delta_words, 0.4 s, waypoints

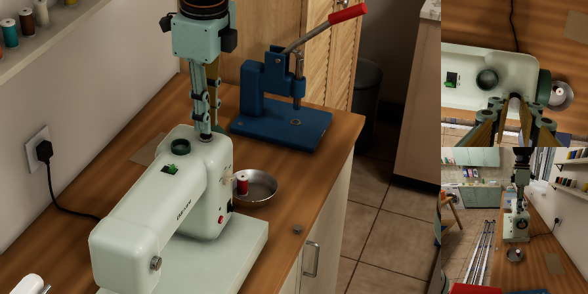R -32 836 1227, 0 100 0, 41 0 91, 19. Base. Camera 1165, 0 59 80, 100 0 0

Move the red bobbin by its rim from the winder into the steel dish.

R right 43 up 4 away 51 tipaway 0 close 19
